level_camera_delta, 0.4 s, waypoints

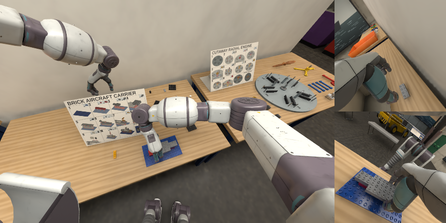R -62 688 219, 0 100 0, 33 0 -95, 58, tips 22 18 153, 30 96 154, 6 97 154. L -425 561 576, 0 100 0, 95 0 31, 75, tips 21 -10 153, 30 -106 154, 5 -106 154. Base. Camera 734, 0 81 58, 100 0 0

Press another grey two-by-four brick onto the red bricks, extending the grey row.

R501499501500500500503t501498500i500502501m500502500 L500500501500500500501t500500500i500500500m500500500 B500500500
